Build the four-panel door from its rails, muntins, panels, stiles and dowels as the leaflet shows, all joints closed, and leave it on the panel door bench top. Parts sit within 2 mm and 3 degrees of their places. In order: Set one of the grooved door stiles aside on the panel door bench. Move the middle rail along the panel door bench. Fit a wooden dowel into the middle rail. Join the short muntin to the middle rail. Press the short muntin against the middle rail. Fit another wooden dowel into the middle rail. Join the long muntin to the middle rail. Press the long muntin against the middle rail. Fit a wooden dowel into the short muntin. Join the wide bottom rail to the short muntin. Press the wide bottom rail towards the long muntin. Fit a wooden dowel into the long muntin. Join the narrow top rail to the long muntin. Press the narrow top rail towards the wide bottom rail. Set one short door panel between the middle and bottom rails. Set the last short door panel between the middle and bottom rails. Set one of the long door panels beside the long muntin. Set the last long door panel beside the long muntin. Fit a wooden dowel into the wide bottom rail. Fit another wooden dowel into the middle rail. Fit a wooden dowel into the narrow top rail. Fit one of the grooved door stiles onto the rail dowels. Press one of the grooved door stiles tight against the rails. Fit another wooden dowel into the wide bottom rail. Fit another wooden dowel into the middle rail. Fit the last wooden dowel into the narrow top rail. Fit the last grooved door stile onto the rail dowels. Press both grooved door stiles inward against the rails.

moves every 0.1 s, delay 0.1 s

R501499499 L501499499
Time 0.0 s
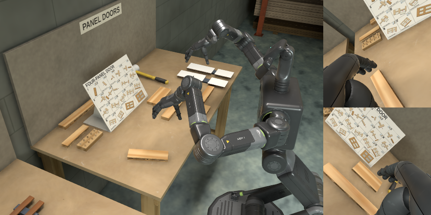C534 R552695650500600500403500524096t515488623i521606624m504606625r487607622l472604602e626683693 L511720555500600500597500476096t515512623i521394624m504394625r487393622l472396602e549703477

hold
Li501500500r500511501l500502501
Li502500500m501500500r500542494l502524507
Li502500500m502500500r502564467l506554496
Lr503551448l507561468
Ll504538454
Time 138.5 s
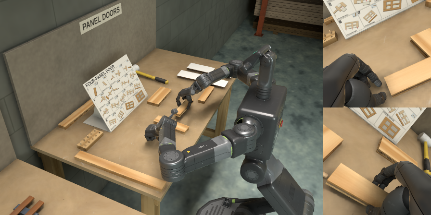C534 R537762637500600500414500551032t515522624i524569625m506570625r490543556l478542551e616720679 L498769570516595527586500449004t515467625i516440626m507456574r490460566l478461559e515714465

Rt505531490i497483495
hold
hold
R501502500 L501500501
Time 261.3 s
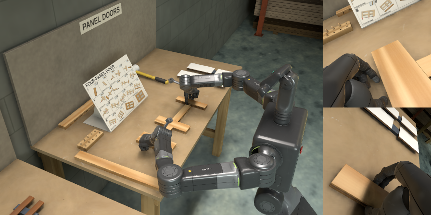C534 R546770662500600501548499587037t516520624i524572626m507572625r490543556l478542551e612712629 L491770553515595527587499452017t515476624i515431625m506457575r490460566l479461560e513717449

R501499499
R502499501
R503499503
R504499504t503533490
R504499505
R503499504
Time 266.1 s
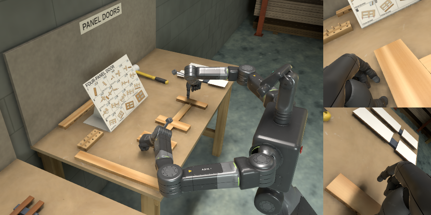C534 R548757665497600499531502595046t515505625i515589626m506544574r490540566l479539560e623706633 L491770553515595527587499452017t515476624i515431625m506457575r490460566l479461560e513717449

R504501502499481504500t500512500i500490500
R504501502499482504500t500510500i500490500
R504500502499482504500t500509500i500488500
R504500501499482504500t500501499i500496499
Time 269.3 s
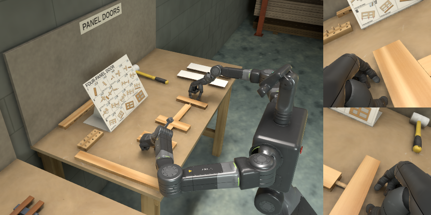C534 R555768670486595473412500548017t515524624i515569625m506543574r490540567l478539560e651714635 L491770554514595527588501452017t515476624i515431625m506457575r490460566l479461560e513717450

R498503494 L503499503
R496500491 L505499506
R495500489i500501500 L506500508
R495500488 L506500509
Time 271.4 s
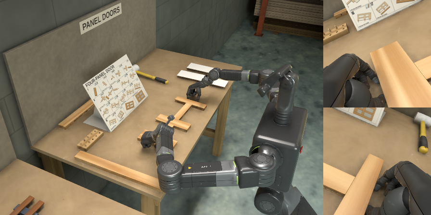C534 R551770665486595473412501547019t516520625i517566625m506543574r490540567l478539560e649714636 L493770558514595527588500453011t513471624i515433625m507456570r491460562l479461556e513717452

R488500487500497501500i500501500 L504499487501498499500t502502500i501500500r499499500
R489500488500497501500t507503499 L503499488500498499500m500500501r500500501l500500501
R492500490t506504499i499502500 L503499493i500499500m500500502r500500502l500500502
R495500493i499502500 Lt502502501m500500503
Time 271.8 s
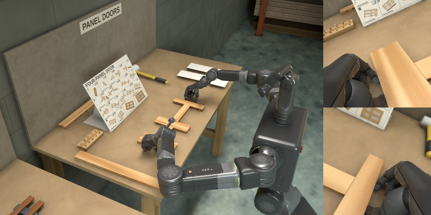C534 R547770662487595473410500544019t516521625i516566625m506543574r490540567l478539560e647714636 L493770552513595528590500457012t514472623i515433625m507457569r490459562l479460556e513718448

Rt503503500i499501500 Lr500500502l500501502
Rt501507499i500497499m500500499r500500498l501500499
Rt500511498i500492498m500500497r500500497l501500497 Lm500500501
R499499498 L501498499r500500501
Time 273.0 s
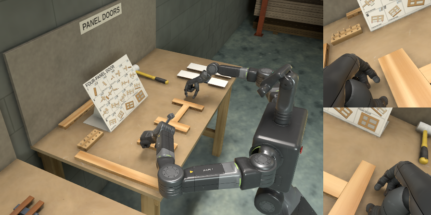C534 R548761665487595472410500544016t515525624i515569625m507543574r490541565l479539558e647712636 L492760549513595528590500456017t515475624i515431625m506457574r490459566l478461559e513712445

R500491500
R500497499
hold
L501499499
hold
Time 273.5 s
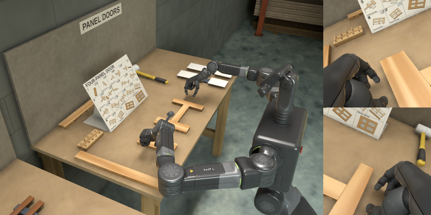C534 R548758666487595472410500543017t515524625i515569625m507543574r490540566l479539559e647711636 L492758548513595528590500457017t515476624i515431625m506457574r490459566l478461559e513711444

hold
Rt500499500i500502501m499500501
Rt500491501i500510502m499500509
Rt500479502i503521502m498513534
Rt500471500i507529499m499542548
Rt500472497i506522498m500555540
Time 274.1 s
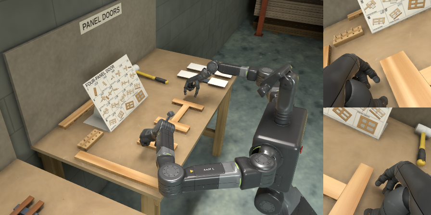C534 R548758666487595472410500543053t515505627i518591627m505555608r490540566l479539559e647711636 L492758548513595528590500457017t515476624i515431625m506457574r490459566l478461559e513711444

Ri506515497m502545517
Rm502527502
Rm501513499
hold
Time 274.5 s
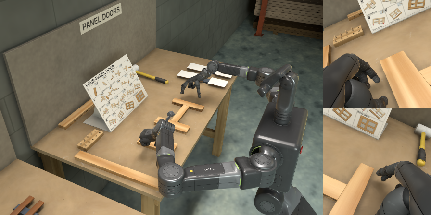C534 R548758666487595472410500543096t515488623i524605625m506602626r490540566l479539559e647711636 L492758548513595528590500456017t515476624i515431625m506457574r490459566l478461559e513711444

R503498502500502500500
R508497507501506499500
R515496513501511497500
R520495517501516496500
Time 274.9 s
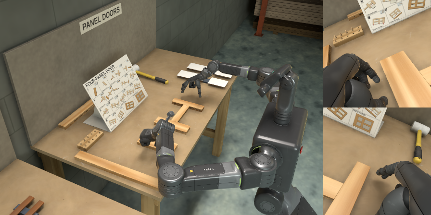C534 R550758668486595473412501548096t515488623i524605624m506607625r490540566l479539559e648711636 L492758548513595528590500456017t515476624i515431625m506457574r490459566l478461559e513711444

R523495521502519496500
R523495523502520496500
R523496523502519496500
R524496524502520496500
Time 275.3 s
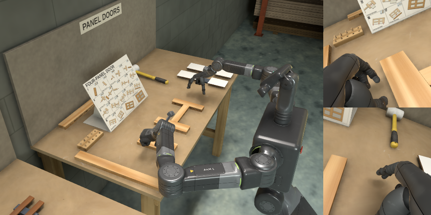C534 R559756677485597479428504570096t515488623i524605624m506607625r490540566l479539559e653709635 L492758548513595528590500456017t515476624i515431625m506457574r490459566l478461559e513711444

R524498523502520496500e506493500
R523498523502520496500e503493500
R524498523502520495500e501497500
R524498523502520495500
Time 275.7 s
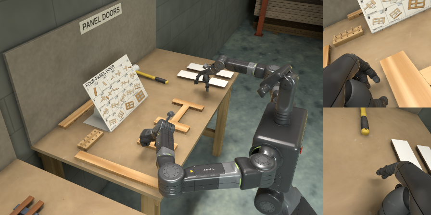C534 R569756689486598486454506589096t515488623i524605624m506607625r490540566l479539559e657707635 L492757548513595528590500456017t515476624i515431625m506457574r490459566l478461559e513711444

R524499523502520495500
R523498523502519496500
R523498523502519496500
R523498523502520495500
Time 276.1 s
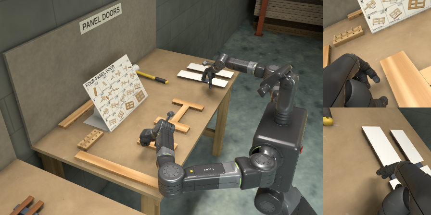C534 R578756698488599491477506597096t515488623i524605624m506607625r490540566l479539559e656707635 L492758548513595528590500457017t515476624i515431625m506457574r490459566l478461559e513711444

R523498523502520495500
R523499523502520496500
R523499523502520496500
R523500523502519495500
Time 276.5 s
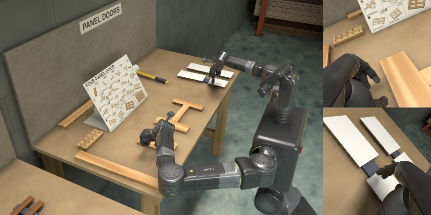C534 R587756709492600496506504600096t515488623i524605624m506607625r490540566l479539559e652707636 L492758548513595528590500457017t515476624i515431625m506457574r490459566l478461559e513711444

R523501523502519495500
R522501523502519496500
R520500520502518496500e472498500
R516500516501514497500
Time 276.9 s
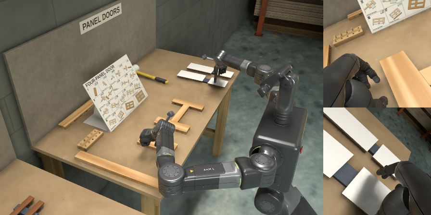C534 R596757719498600499533501594096t515488623i524605624m506607625r490540566l479539559e644707636 L492758548513595528590500457017t515476624i515431625m506457574r490459566l478461559e513711444

R511499510501509498500
hold
R502498500501501499500
hold
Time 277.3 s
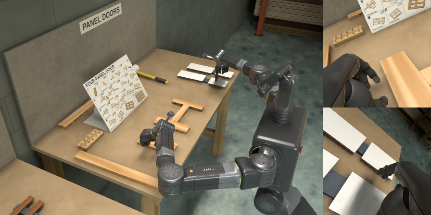C534 R600758723500600500543500590096t515488623i524605624m506607625r490540566l479539559e636707636 L492758548513595528590500456017t515476624i515431625m506457574r490459566l478461559e513711444

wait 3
R500498498
R500498497
hold
hold
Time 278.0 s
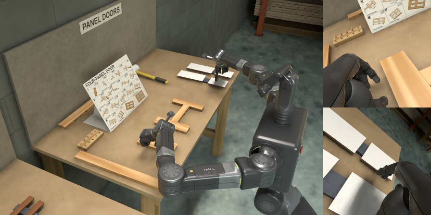C534 R600758723501600501543499590096t515488623i524605624m506607625r490540566l479539559e636707636 L492758548513595528590500457017t515476624i515431625m506457574r490459566l478461559e513711444

hold
R500503499
R500508498
R501513498500501500500
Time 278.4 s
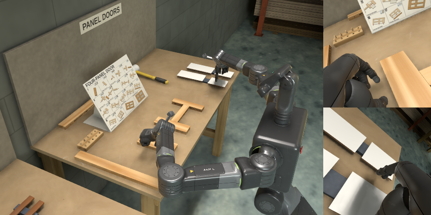C534 R600759723500600501543499590096t515488623i524605624m506607625r490540566l479539559e636707636 L492758548513595528590500456017t515476624i515431625m506457574r490459566l478461559e513711444

R501515498
R501515498
R501514498
R501511499
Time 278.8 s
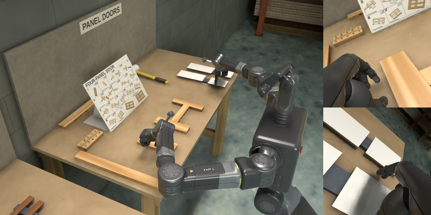C534 R600765723501600500544499590096t515488623i524605624m506607625r490540566l479539559e635710635 L492758548513595528590500456017t515476624i515431625m506457574r490459566l478461559e513711444

R500507499
R500503498
hold
hold
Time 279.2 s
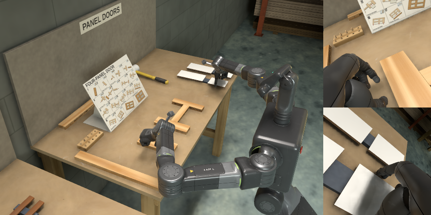C534 R600769723500600500544499590096t515488623i524605624m506607625r490540566l479539559e635711635 L492758548513595528590500456017t515476624i515431625m506457574r490459566l478461559e513711444

Rt500503501i500497501m500497500
Rt500508502i500492501m500491500
Rt500511501i500489501m500488500
Rt500512501i500489500m500488500
Rt500502501i500501500m500501500
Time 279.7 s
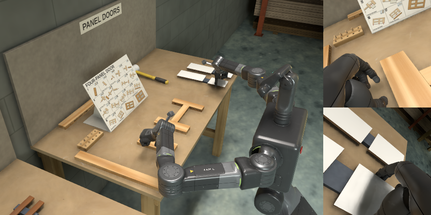C534 R600769723501600500544499590089t515494625i524598626m506599625r490540566l479539559e635712635 L492758548513595528590500457017t515476624i515431625m506457574r490459566l478461559e513711444

Rt500508502i500500501m500501500r500500498l500500499
Rt501515503i499497502m500498500r500500497l501500497
Ri499493501m500494500
R501497499i499491501m500492500r500500497l501501497
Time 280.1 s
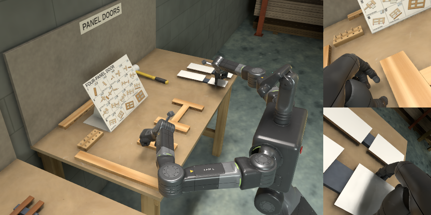C534 R600769723501600500544499590088t515496625i524599626m507599625r490540564l479539558e635711635 L492758548513595528590500457017t515476624i515431625m506457574r490459566l478461559e513711444

R501490499r500500497l501500498
R500482499l500500498
R500473498r500500497l500500498
R500468498
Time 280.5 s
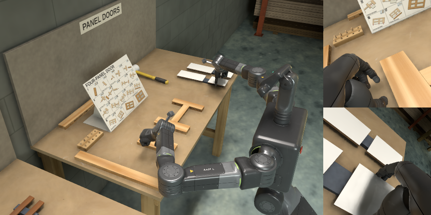C534 R600765723501600501544499590087t515496625i523598626m507598625r490540561l479539555e636709635 L492758548513595528590500456017t515476624i515431625m506457574r490459566l478461559e513711444

R501469498t500513502r500501497l500501498
R501476498
R500486498
Rt499514502m500494501r499501498l500501499
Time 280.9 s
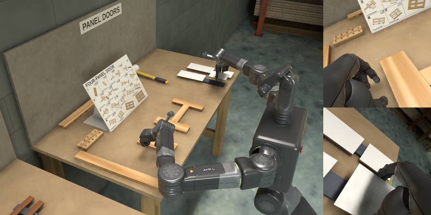C534 R600755723501600501544499590087t515496625i523598626m507598625r490541558l479540552e636706636 L492758548513595528590500457017t515476624i515431625m506457574r490459566l478461559e513711444

R500498499
hold
hold
R496498487500497500500t501513502r500502499l500501499e515497500
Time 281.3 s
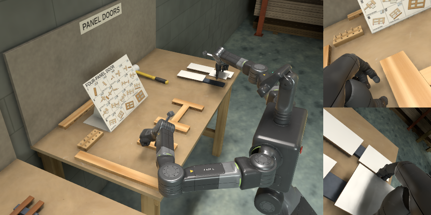C534 R600754723501600500544499590087t514496625i523598626m507598626r490542556l478541551e636706636 L492758548513595528590500457017t515476624i515431625m506457574r490459566l478461559e513711444

R491499474500493500500e530497501
R487499460500489500500e540498500
R484499452500487500500
R481499446500485500500
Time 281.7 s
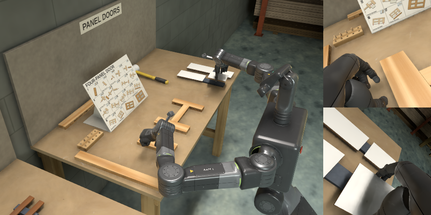C534 R597754715501600501536499593087t515496625i523598626m507598626r490543556l478542551e646705636 L492758548513595528590500456017t515476624i515431625m506457574r490459566l478461559e513711444

R480499444500484500500
R479500444499484500500
R479500444499484500500
R480500445499484500500
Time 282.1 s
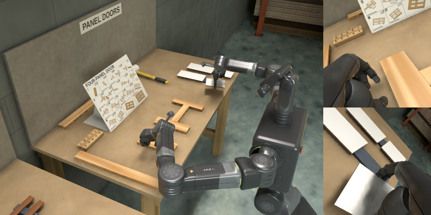C534 R589754693501600502515498599087t515496625i523598626m507598626r490543556l478542550e658706635 L492758548513595528590500457017t515476624i515431625m506457574r490459566l478461559e513711444

R480499445499484500500
R479499444499484500500e503496500
R479499444499484499500
R480498445499484499500
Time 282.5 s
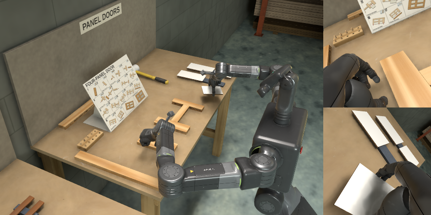C534 R580755668500600502490498600087t515496625i523598626m507598626r490543556l478542550e662705634 L492758548513595528590500456017t515476624i515431625m506457574r490459566l478461559e513711444

R480499444499484500500
R480499445500484500500
R480499445500485500500
R479498445500484500500
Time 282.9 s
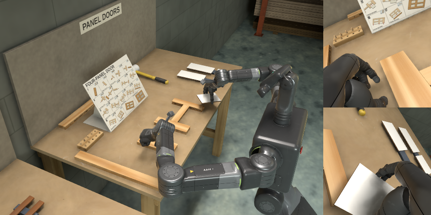C534 R572755646501600502468498595087t515496625i523598626m507598626r490543556l478542550e657706635 L492758548513595528590500456017t515476624i515431625m506457574r490459566l478461559e513711444

R479498445499484500500
R480499445499484499500e474496503
R480499445499485499500e468496502
R480498445500485500500e466496501
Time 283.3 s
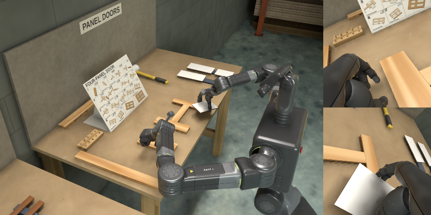C534 R564755624501600502448499586087t515496625i523598626m507598626r490543556l478542550e646704636 L492758548513595528590500457017t515476624i515431625m506457574r490459566l478461559e513711444

R479499445500485500500e461496499
R478499446500484500500
R477500447499484500500
R478500447499485500500
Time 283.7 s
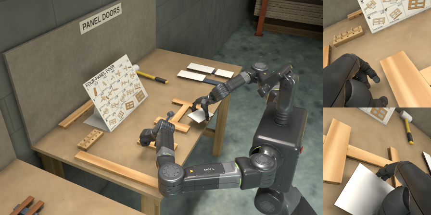C534 R556755601501600502431499572087t515496625i523598626m507598626r490543556l478542550e630704634 L492758548513595528590500457017t515476624i515431625m506457574r490459566l478461559e513711444

R480501447500485500500e456499490
R482502445500484500500e455498486
R483502447500485500500e457499485
R486507454500487500500e463503485
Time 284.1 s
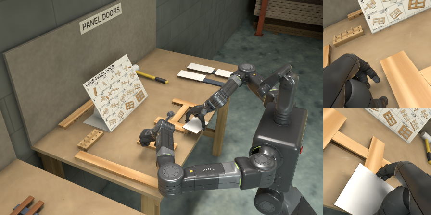C534 R548756582501600502418499558087t515496625i523598626m507598626r490543556l478542550e616703631 L492758548513595528590500457017t515476624i515431625m506457574r490459566l478461559e513711444

R490512464500490500500
R494517478499494500500
R498522489499497500500
R500521497
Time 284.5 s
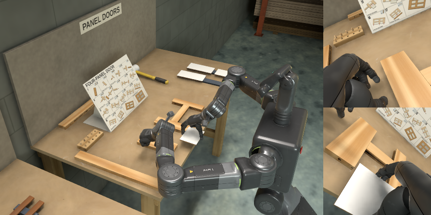C534 R544762567501600502411500545087t515496625i523598626m507598626r490543556l478542550e603707624 L492758548513595528590500457017t515476624i515431625m506457574r490459566l478461559e513711444

R501516500
R501508500
hold
R501499500t502512502i500492502m499494500
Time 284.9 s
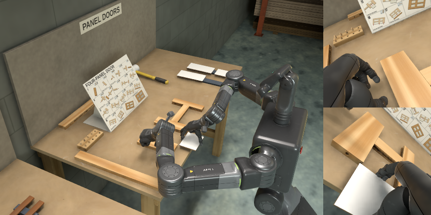C534 R544768566501600502410500544087t515496625i523598626m507598626r490543556l478542550e602710624 L492758548513595528590500456017t515476624i515431625m506457574r490459566l478461559e513711444

R501499500
hold
hold
Rt499513502
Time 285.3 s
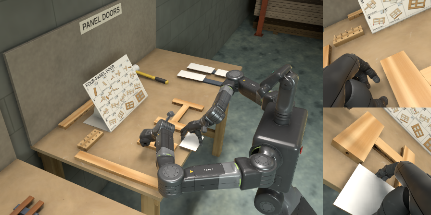C534 R544768566501600502410500544087t516495625i524597626m506598626r490543556l478542550e603710624 L492758548513595528590500457017t515476624i515431625m506457574r490459566l478461559e513711444

R501499501
hold
hold
hold
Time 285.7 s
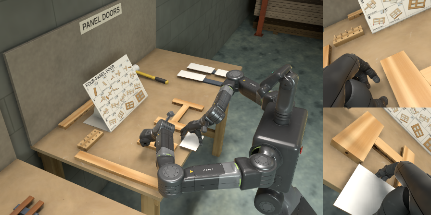C534 R544768567501600502410500544087t515495625i524597626m506598626r490543556l478542550e603710624 L492758548513595528590500457017t515476624i515431625m506457574r490459566l478461559e513711444

R499500501498500497500
R498500502495500495500
R496500502494500493500
R496500502494500494500
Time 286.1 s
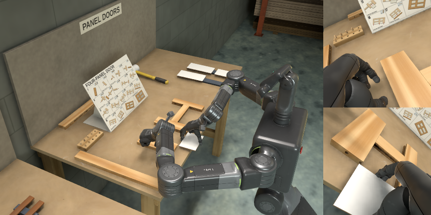C534 R543769567506600498410506544087t515495625i524597626m506598626r490543556l478542550e603710625 L492758548513595528590500457017t515476624i515431625m506457574r490459566l478461559e513711444

R497500501496500496500
R498499501e499497499
R498499501e498496499
R498500501
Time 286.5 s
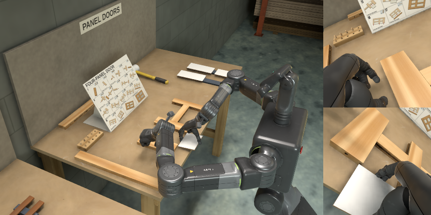C534 R542769567511599493411513544087t515495625i524597626m506597626r490543556l478542550e604710625 L492758548513595528590500456017t515476624i515431625m506457574r490459566l478461559e513711444

R499500500
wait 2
R500499500
R501499501
R501499502
R501499501
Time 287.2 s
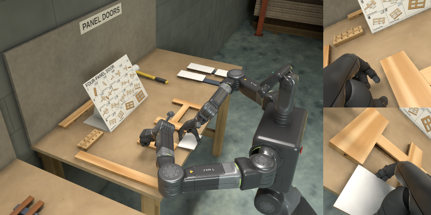C534 R541769568511599493411513544087t514495625i524597626m506597626r490543556l478542550e604709625 L492758548513595528590500457017t515476624i515431625m506457574r490459566l478461559e513711444

R500499499
hold
hold
R500498500
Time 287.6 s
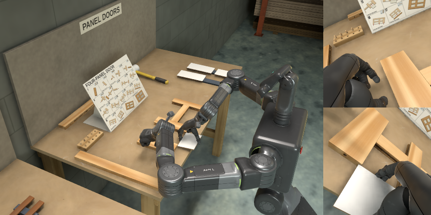C534 R541769568511599493411513544087t514495625i524597626m506597626r490543556l478542550e604709625 L492758548513595528590500456017t515476624i515431625m506457574r490459566l478461559e513711444

hold
hold
R500497500
hold
hold
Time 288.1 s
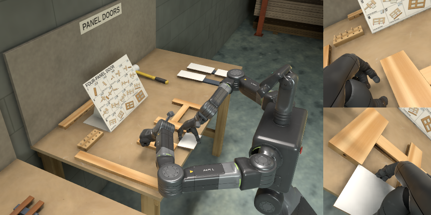C534 R541768568511599493411513544087t514495625i524597626m506597626r490543556l478542550e604709625 L492758548513595528590500456017t515476624i515431625m506457574r490459566l478461559e513711444

R501499500502500503500
R501501499503500505500
R501502499503500506500
R501502500503500506500
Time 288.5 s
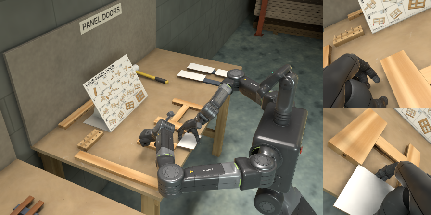C534 R540769568507600496411508544087t514495625i524597626m506597626r490543556l478542550e604710625 L492758548513595528590500456017t515476624i515431625m506457574r490459566l478461559e513711444

R501502500503500506500
R500502500503500506500
hold
R500499500i499494501m501495500
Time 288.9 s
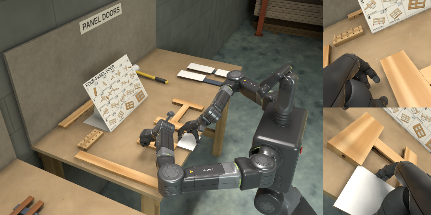C534 R540770568499600499410499544087t514495625i524597626m506597626r490543556l478542550e604711625 L492758548513595528590500457017t515476624i515431625m506457574r490459566l478461559e513711444

hold
hold
R497499502
R493499504
R489499506
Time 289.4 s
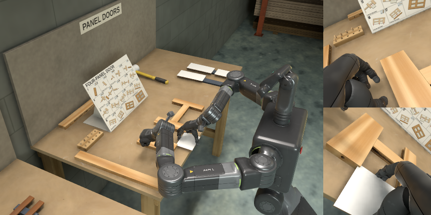C534 R539770569499600500410499544087t515495625i523597626m507597626r490543556l478542550e604712625 L492758548513595528590500457017t515476624i515431625m506457574r490459566l478461559e513711444

R487499507
R485499508e497497498
R485499507e496496498
R488498506
